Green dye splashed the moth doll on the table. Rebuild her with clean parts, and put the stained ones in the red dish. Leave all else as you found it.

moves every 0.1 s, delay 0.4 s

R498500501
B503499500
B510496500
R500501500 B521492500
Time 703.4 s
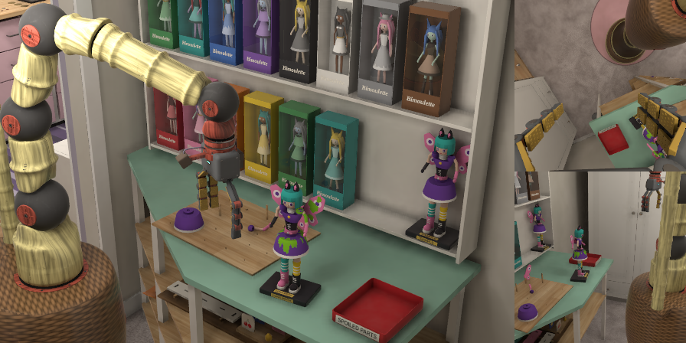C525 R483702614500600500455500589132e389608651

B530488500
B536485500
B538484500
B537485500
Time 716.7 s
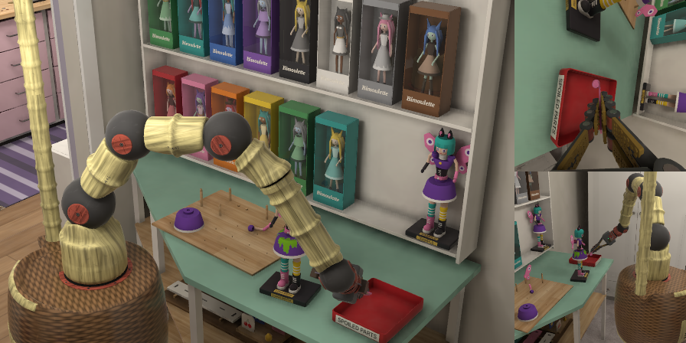C525 R569792677530565570526424559002e485666642

R501518506
R501516505
R500513504
R500508503500500499516
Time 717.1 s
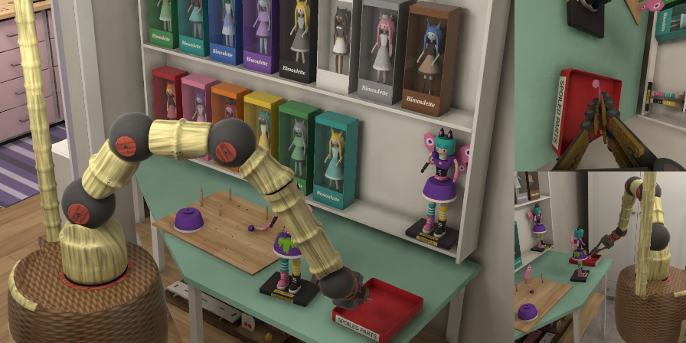C525 R570798678531565570527424559002e487672643

R499504502
hold
hold
hold
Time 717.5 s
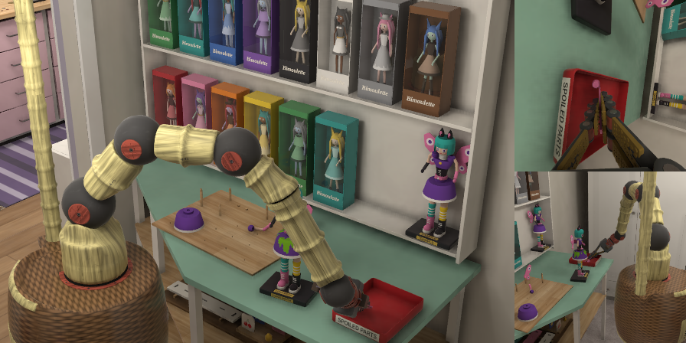C525 R571805681531564570526424559002e489676643

hold
hold
hold
hold
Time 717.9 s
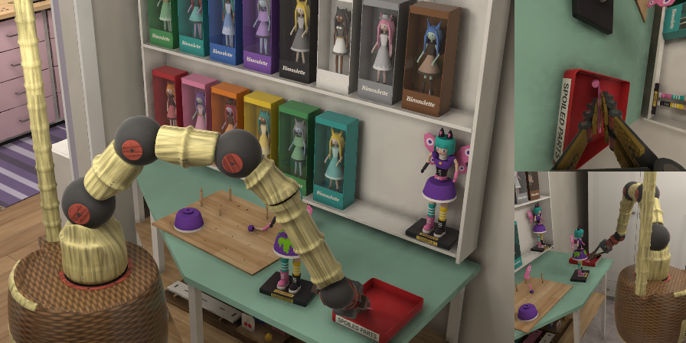C525 R571805681531564570526423559018e489676643

hold
R497496496
R495490492
R492482486
R489476484
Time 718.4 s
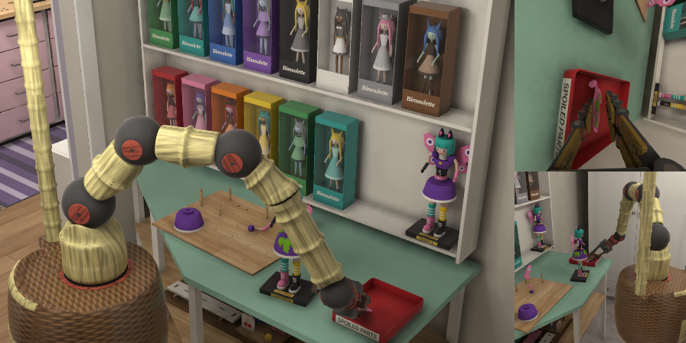C525 R571805681531564570526423559022e489676643

R487470487499500501500
R485467495498500501540
R482462508497501502540
R479459519497501502540
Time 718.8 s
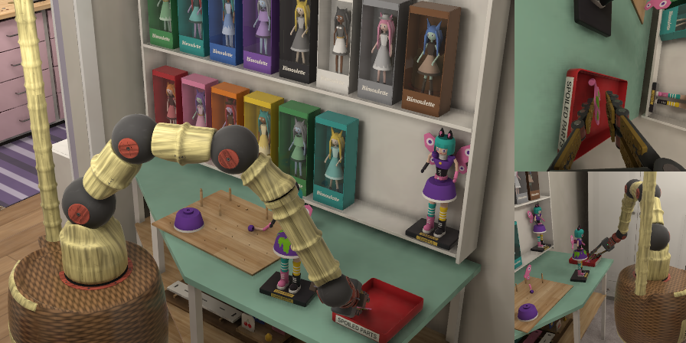C525 R569799676532564570526423559022e486671641

R478457525496501502540
R477457527496500503540
R478456527496500503538
R478456527496501503500
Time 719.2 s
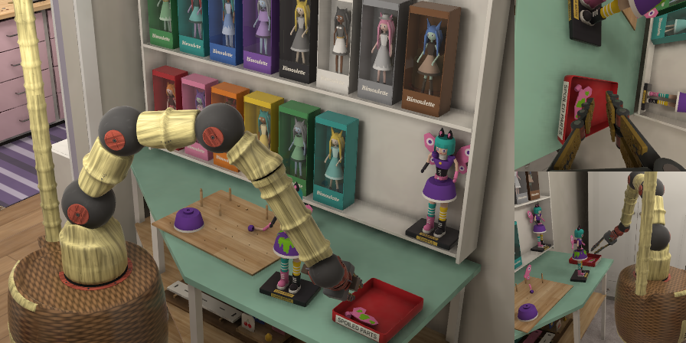C525 R561781678532568566529427561032e477655644

R477456527496501502500
R476456527496501502500
R475457526496501502500
R475457525496501503500
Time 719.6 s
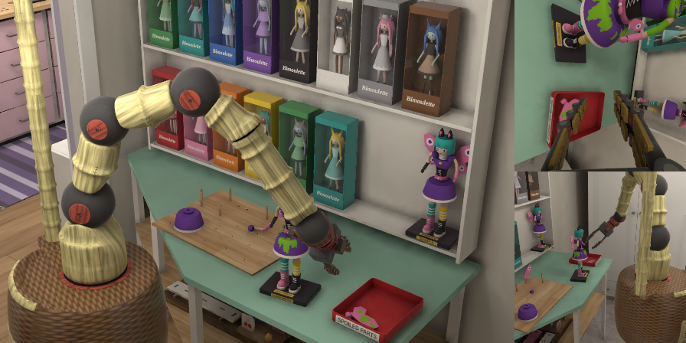C525 R552764689530573561532432565067e463639653

R473458525496501503500
R472458523496501503500
R468459520496501503500
R466461516495501503500
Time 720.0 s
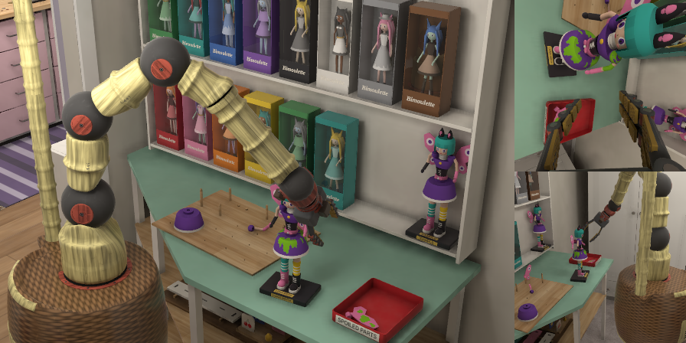C525 R542746699529577556536437569074e446625660

R466469510495501502500
R469478503496500502500
R476489498498500502500
R485496496
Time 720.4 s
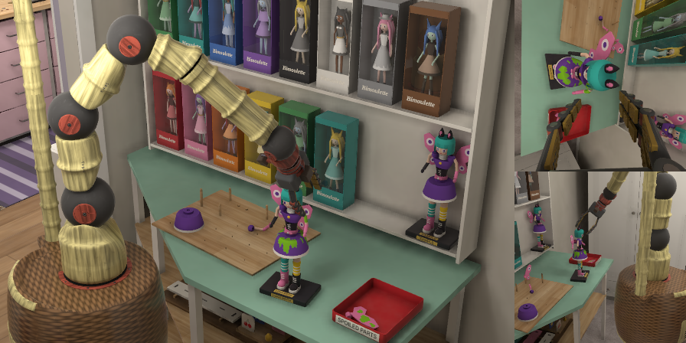C525 R529729707528582550540443572074e427615663

R493500496
R498501498500500501500
hold
R499501499
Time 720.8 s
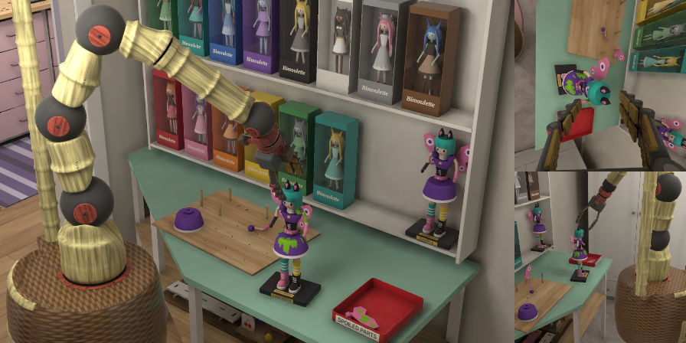C525 R521725707527584547541445573074e416611663

hold
hold
R499501498
hold
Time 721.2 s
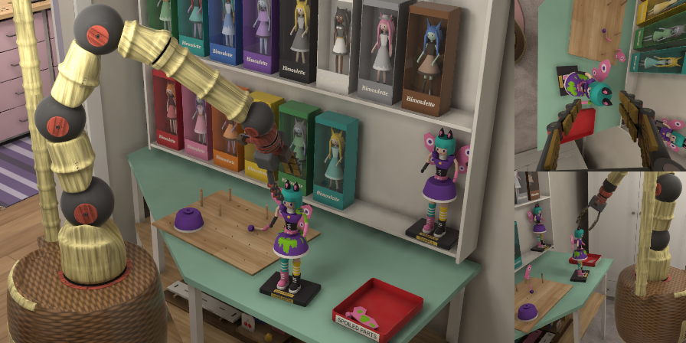C525 R521725707527584547541446573074e415611663

R499501498
hold
hold
hold
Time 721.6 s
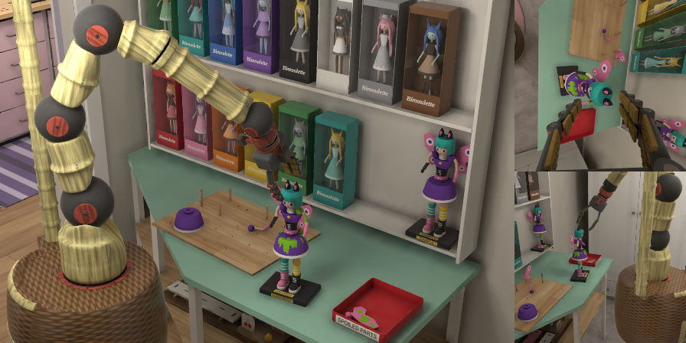C525 R521725707527584547541446573074e415611663

R501504502500499500500
R503510506
R505517510500499500500
R506521512
R506521512
R505520510
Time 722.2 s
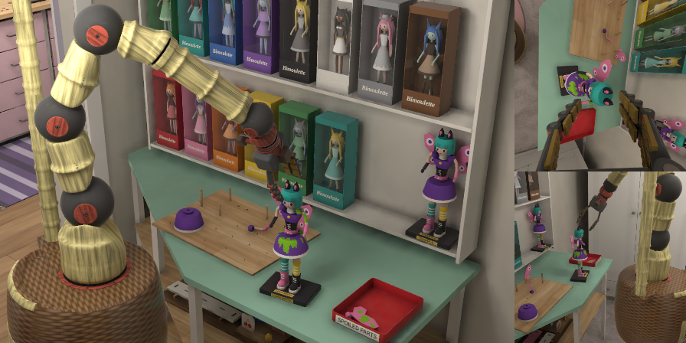C525 R521727708526584547541446574074e417612663

R503515507
R502510505
R500505502
R499503500
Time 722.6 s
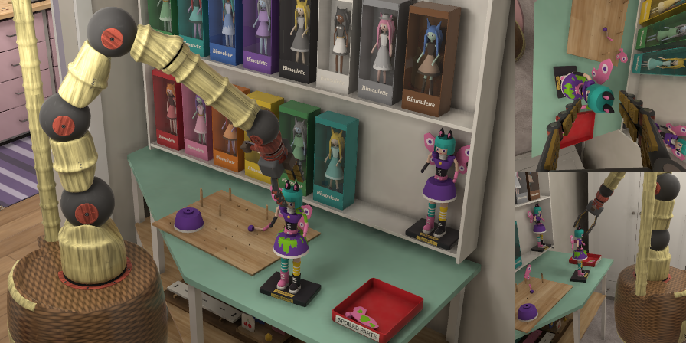C525 R524734712526584547540446574074e425614665

hold
R499500499500500500481
hold
hold
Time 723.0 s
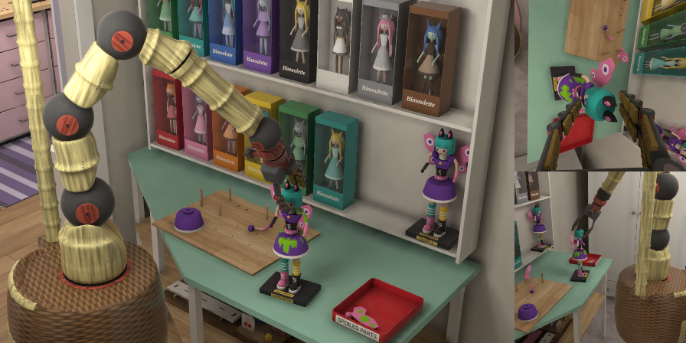C525 R525738714526584548540446574074e427615666

hold
hold
hold
hold
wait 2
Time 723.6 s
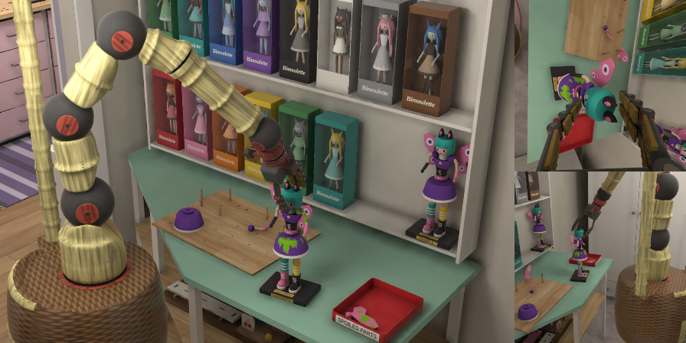C525 R525737714526584547540446574074e427615666

hold
hold
hold
hold
hold
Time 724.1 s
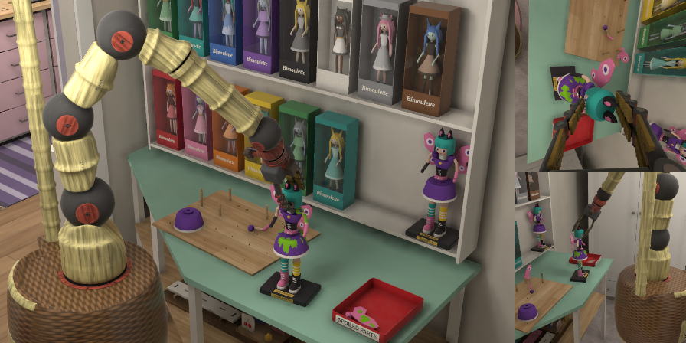C525 R525737714526584547540446574059e427615666

R500501500500500500506
hold
hold
hold
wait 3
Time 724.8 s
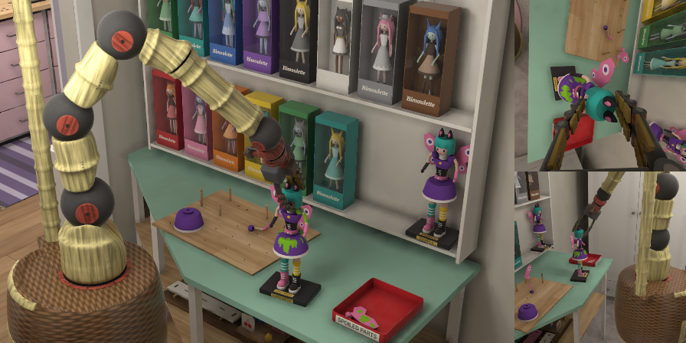C525 R525737714526584547540446574059e427615666

hold
R499500499
R499499499
R499498499
R499496499
R499495499
R499493499
R499493499
R499494499
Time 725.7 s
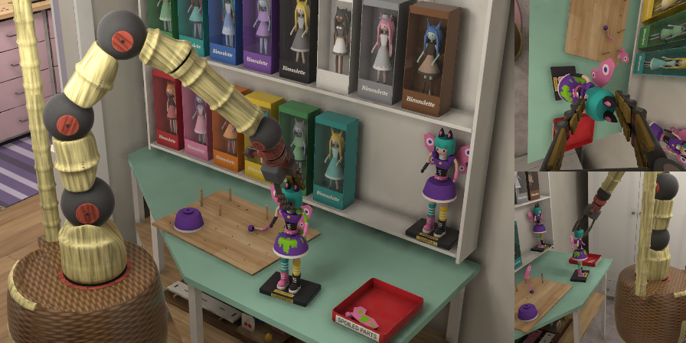C525 R525737714526584547541446574059e427615666

hold
hold
R499502499
hold
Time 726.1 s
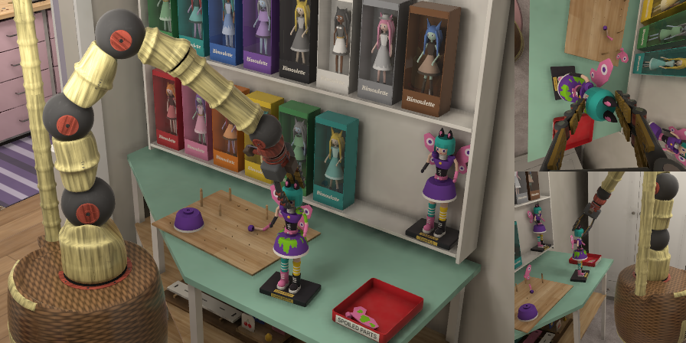C525 R525735714526584547540446574059e425614665

hold
R499496499
R499490499
R500483499
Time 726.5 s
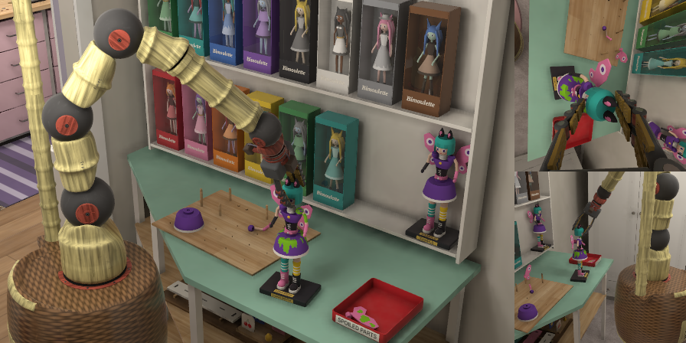C525 R525735714526584547540446574059e425614665

R501481499500499500500
R505483500500498500500
R510489500499496500500
R518503501498492500500
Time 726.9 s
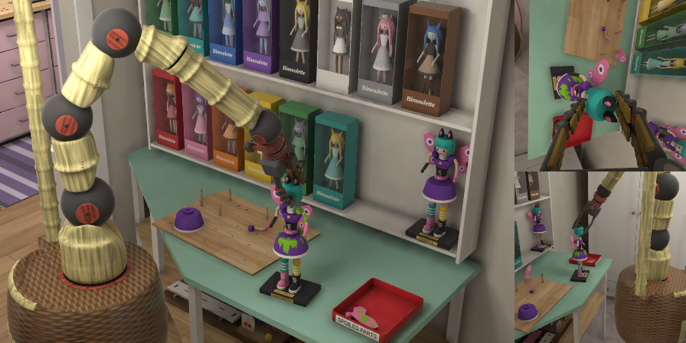C525 R525731714526584547540446574059e423613665

R526515502498489500500
R531526503497486501500
R532531504497484501500
R528534505498483500500
